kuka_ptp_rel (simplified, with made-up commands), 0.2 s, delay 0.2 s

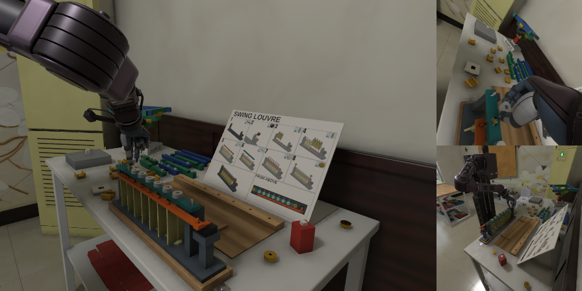R joints 56 60 -86 121 49 -42 21, 408 -121 933, 1 0 -100, 64 76 0, 13, tips 13 24 104, 20 50 105, 5 50 105, -8 34 49, -18 33 44. Torso joints 771. Base. Camera 107 -790 1143, 66 71 -23, 74 -68 2

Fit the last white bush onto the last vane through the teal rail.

PTP_REL {A1 -0.29, A2 0.35, A3 -0.05, A4 0.14, A5 -0.23, A6 0.30, A7 -0.06}
GRIP(0.4)
SET_little({little_x -0.1, little_y 1.0, little_z -0.7})
